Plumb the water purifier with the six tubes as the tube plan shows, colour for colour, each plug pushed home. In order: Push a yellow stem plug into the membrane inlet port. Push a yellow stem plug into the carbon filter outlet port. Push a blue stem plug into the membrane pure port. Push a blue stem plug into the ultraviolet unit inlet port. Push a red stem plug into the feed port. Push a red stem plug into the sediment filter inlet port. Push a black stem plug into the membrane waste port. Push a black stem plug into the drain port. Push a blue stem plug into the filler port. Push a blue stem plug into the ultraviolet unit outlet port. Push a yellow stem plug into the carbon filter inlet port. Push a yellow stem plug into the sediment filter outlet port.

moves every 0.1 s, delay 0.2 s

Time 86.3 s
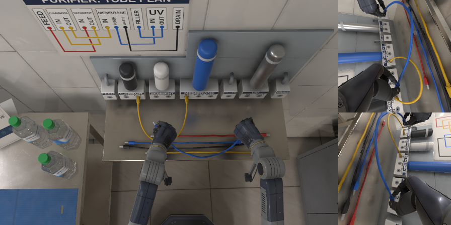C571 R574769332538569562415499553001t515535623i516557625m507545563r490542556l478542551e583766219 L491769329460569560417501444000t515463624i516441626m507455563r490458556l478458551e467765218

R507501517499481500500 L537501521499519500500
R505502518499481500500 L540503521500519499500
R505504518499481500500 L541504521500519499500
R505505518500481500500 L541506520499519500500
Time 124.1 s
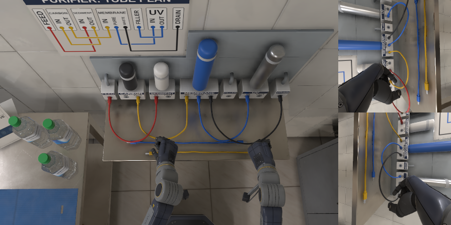C571 R586770307558571541444498583011t515529624i515565625m506543574r490540566l479539560e576766197 L487769309442571540446503416011t515471625i515435625m507456574r490460566l479461560e471767206

R483526491501519500500 L476526491501482501500
R483530497501518500500 L478530497501482501500
R485531501501518500500 L481531500501482500500
R486530502501518500500 L483530501501483500500
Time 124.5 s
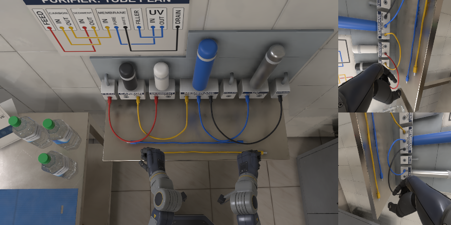C571 R578778299567570524470497595011t515529624i515565625m506543574r490540566l479539560e575765192 L475778301432570523470503405011t515471625i515435625m507456574r490460566l479461560e478765195

R488526504501515500500 L486526503501486500500
R490521507501510500500 L489521506500490500500
R494513513500506500500 L493513512500495500500
R497504520 L497506518
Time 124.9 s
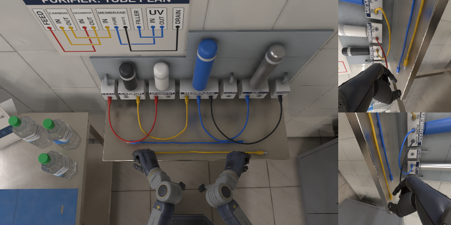C571 R572791300572569507494496600011t515529624i515565625m506543574r490540566l479539560e584766208 L467791301428570507495505400011t515471625i515435625m507456574r490460566l479461560e475766199

R498500525 L499501522
R499499525 L501499523
R500497525 L501497522
R500495524 L500496521m499500500e485495530
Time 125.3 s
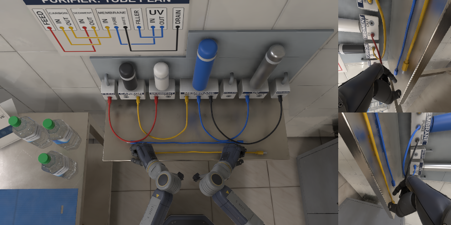C571 R570794308572569503500496600011t515529624i515565625m506543574r490540566l479539560e588764224 L465795309428569504499505400011t515471625i515435625m507456574r490460566l479461560e469766210

R500495520 L500496518e488495526
R500496515 L500496513
R500498509 L501497507
Rm500501501
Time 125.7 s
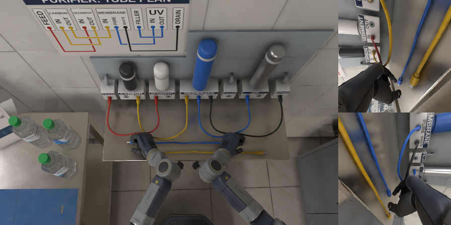C571 R570793318572569503500496600010t515529624i515565625m506543574r490540566l479539560e589761235 L465794318428569503499504400010t515471625i515435625m506456574r490460566l479461560e463765222

Li499500500
R500499499i500500501
Lm500500501
R500501501 L499502501
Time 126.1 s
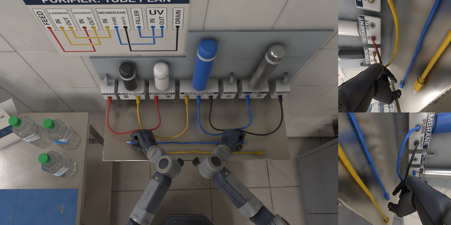C571 R570793321572569503499496600011t515529624i515565625m506544574r490540566l479539560e588761237 L465793320428570504499504400010t515471625i515435625m506456574r490460566l479461560e463764224

R500505502 L499505503
R501507502i499500500 L500506503
R501508501 L501507501
R500507500i499500499 L501507499
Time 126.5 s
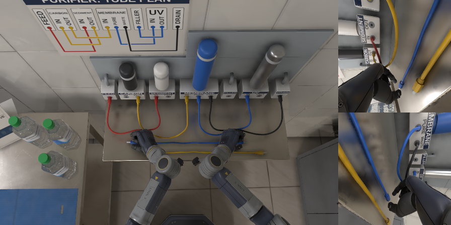C571 R570794321572569504499496600011t515529624i515565626m506544575r490540566l479539560e588761237 L465794321428569504499504400010t515471625i515436625m506457575r490460566l479461560e463764225

R500505499 L501506499m501500500
R500503499 L500503499
Rm500499500
Lm500499500
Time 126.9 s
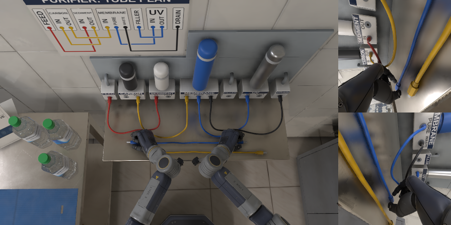C571 R570797322572569503499496600010t515529624i515564625m506544575r490540566l479539560e588761237 L465797321428570504499505400010t515471625i515435625m506457575r490460566l479461560e463764225

Rt500505500i500497500 Lt500494500i500505500
Lm499500500
Rt500505500i500496501 Lt501494500i501506500
Rt500505500i500496501 Lt501494500i501506500
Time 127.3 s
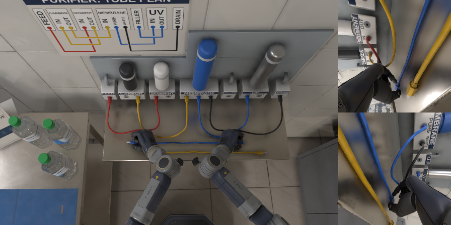C571 R570797322572569503499496600007t515531625i515562625m506543575r490540566l479539560e588761237 L465798321428570504499505400007t515469625i515437626m507456574r490460566l479461560e463764225

Rt500505500i501495500 Lt501493498i501507498l500500499
Rt500506498i501492498m500501499l500500499 Lt502481493i503518493m500500497r500500497l500500498
Rt502518494i504481493m500500497r500500497l500500498 Lt503472489i505527488l501500497
Rt503528488i505471487l501500497 Lt502481494i503518494m500500497r500500497
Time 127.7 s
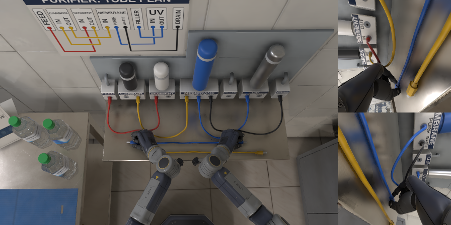C571 R570797322572569503499496600002t515534625i516560626m506543575r490540566l479539560e588761237 L465798321428570504499505400002t515465625i516441626m506457574r490460566l479461560e463764225

Rt503530487i505470485m500500497r500500497 Lt502484495i503515495m500500497r500500497l501499497
Rm500500497r500500497l501501497 Lm500500497r500500497
R500500499m500500497r500500497 Lm500500497r500500497l500500498
Rm500500497r500500497l500500497 Lm500500497r500500497l500500498
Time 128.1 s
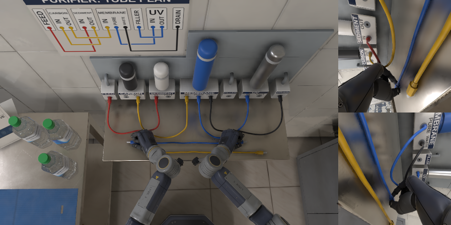C571 R570797322572569503499496600000t514536624i517558626m506543571r490540563l479539557e588761237 L465798321428570504499505400000t515464625i516441626m506457571r490460563l479461557e463764225

Rm500500497r500500497l500500498
Lm500500497r500499497l500499498
Rm500500497r500501497l500501498
R501500499 L501500499m500499497l500499498
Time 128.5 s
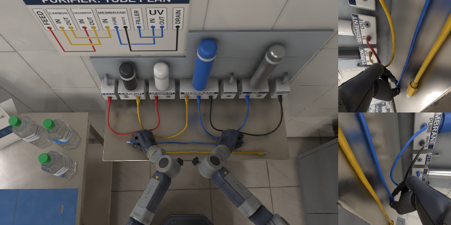C571 R570797322572569503499496600000t513536624i517558626m506543567r490540560l479539554e588761237 L465797321428570504499505400000t515464625i517441626m506457567r490460559l479460554e463764225

hold
R501500499m500501498r499501499l500501499 Lr499499499l500499499
Lm500499499l500499499
hold
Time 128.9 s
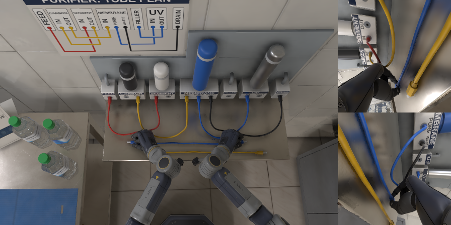C571 R570798322572569504499496600000t513536624i517558626m506544564r490541557l478541552e588761237 L465798321428569504499505400001t515464625i517441626m506456563r490459557l478459551e463764225

Rm500501499r500501499l500501499 Lt502481493i502519492r500498499
Rt505525490i504474488m500501500r500501500l500501500 Lt503477492i503523491
Rt503513495i501487494m500501504r500500502l501499503 Lt502480493i502520492
Rt502499500i499501499m500499509r500499505l501497505 Lt502484495i503515495
Rt502495500i499505500m500499509r500499505l500498504 L500500500
Rt502495500i499506500
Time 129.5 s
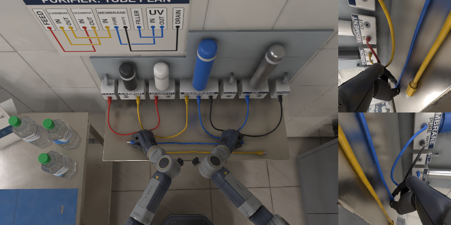C571 R570798322572569503499496600001t513536624i516558626m506545563r490542557l478542551e588761237 L465798321428570504499505400001t514464625i516441626m506455563r490457556l478458551e463764225

Rt501496500m500499504r500500502l500500502 Lt503483494i503517494
Rt501497500m500500503r500500502 Lt503480493i503520492
Ri500502500r500500502 Lt503477491i503523490
Rt501498500m499500502r500500502l501500502 Lt504475490i503525489
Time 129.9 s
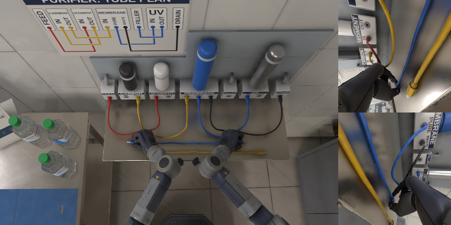C571 R570798322572569503499496600007t515531624i515562625m506544572r490541562l478539556e588761237 L465798321428569504499505400001t514464625i517441626m506455563r490457556l478458551e463764225

Rr500500502 Lt504472488i503528487
Lt505470486i504530485
Rr500500501l500500501 Lt504478492i504522491
Rt502500501m500500499r500499501 Lt504485495i502515494
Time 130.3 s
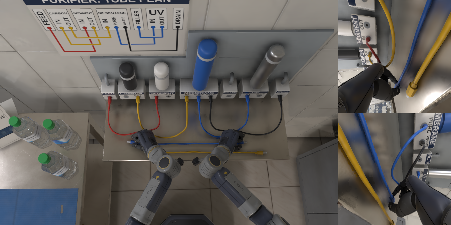C571 R570798322572569503499496600009t515529624i515564625m506543575r490541564l479539558e588761237 L465798321428569504499505400001t513464625i516441626m506455563r490457556l478458551e463764225

Rt501499501
Rt501504500i500496500
Rt500505500 Li503516495
Rt500506500i500496500m500500499
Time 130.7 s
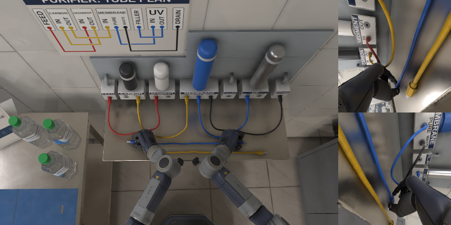C571 R570798322572569503499496600009t515529624i515564625m506543575r490540566l479539560e588761237 L465798321428570504499505400001t513464625i516441626m506455563r490457556l478458551e463764225

Rt500505500i500495500
Rt500505500 Lt504482494i503519493
Rt501507498i501494498 Lt504479492i503522491
Rt502517494i503484494m500500498r500501498l500500498 Lt504476491i503524490
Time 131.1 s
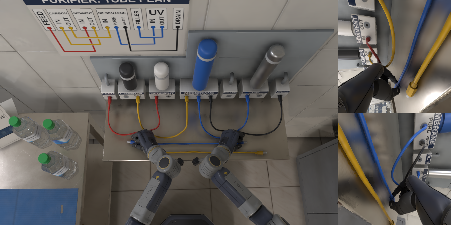C571 R570798322572569503499496600003t514534625i515560626m506543574r490540566l479539560e588761237 L465798321428569504499505400001t513464625i517441626m506455563r490457556l478458551e463764225

Rt503524491i504478491m501500497r500500497l501500497 Lt504473489i503527488
Rt502515495i502486495 Lt505471488i504529486
Rm500500497r500500497l501501497 Lt506470487i505530485
R500500499m500500497r500500497 Lt505474489i504527488
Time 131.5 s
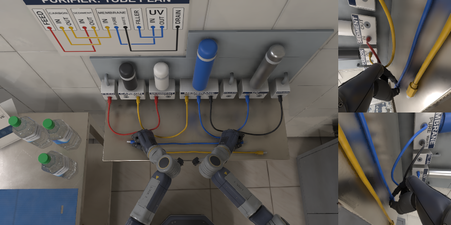C571 R570798322572569503499496600000t514536624i516559625m506543572r490540564l478539558e588761237 L465798321428569504499505400000t513464625i517441626m506455563r490457556l478458551e463764225

Rm500500497l501500498 Lt504482494i503519493
Rm500500497r500500497l500500498 L500499499t504485495i503516494
hold
Rm500500497r500501497l500500498
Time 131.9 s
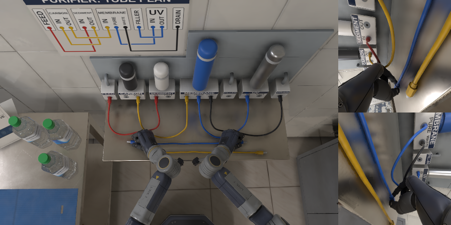C571 R570798322572569503499496600001t514536624i516559625m507543569r490540561l479540555e588761237 L465798321428570504499505400000t512464625i516441626m506455563r490457556l478458551e463764225

R501491495 L500491496
R501478489m500500497r500501498l500501498e505501496 L500478491
R502473476500499500500 L501473480
R503477462500498500500t502517494i503484494m500501498r500501499 L502477467500501500500t503482494i502518493
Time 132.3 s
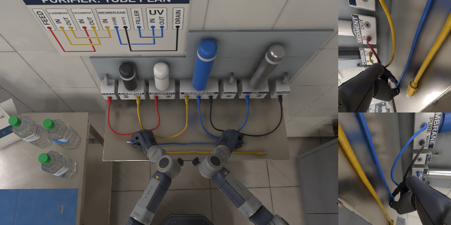C571 R570797321572569503499496600001t514535625i516559625m507543566r490541558l479540553e588761236 L465796321428570504499504400001t513464625i517441626m506455563r490457556l478458551e463764224

R504479464500493500500t502520493i503481493l500501499 L505479469500507501500t504479493i503521492
R506478477500486500500t503523491i504478491m500501499r499501499 L508478480499514501500t504476491i503524490
R508477489499482499500t503524491i504477491m500501499r499501499 L510476490499518501500t503481493i501519492
R508476496499481499500t503522491i504478491 L512476496500519501500t503485495i497516494
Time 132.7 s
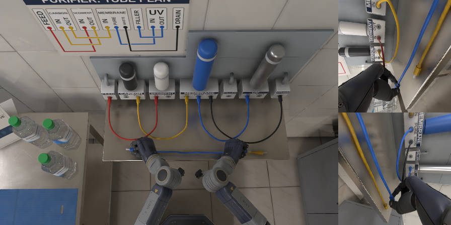C571 R571786309571570508494496600001t515536624i516559625m507544563r490542557l478541551e589765222 L466786310429570507494505400001t513464625i517441626m506455563r490457556l478458551e468766212

R509477501499481499500t503525490i503476489r500501499 L516477501500518500500i500516494
R510478505500481499500t504527488i502473487 L520478504499518500500
R511481510500481499500t505528488i502471486 L524481509499519500500t503484495
R512486515500481500500 L527486514499519500500
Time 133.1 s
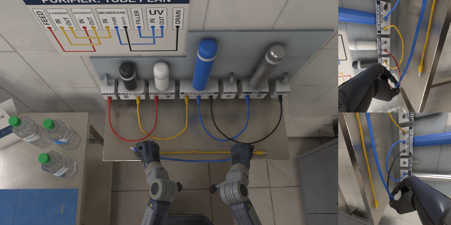C571 R575776307567570526466497594000t514537624i520559626m507545563r490542556l478542551e582767204 L472776309433569526467504406001t513464625i516441626m506455563r490457556l478458551e473766203

R512491519500481500500 L530491518499519500500
R511495521500481499500t507529487 L532496519500519500500
R511498522499480500500 L535498520500519500500t503481493i502520492
R510499522499480500500 L538499520499519500500t503478492i502523491e481493534
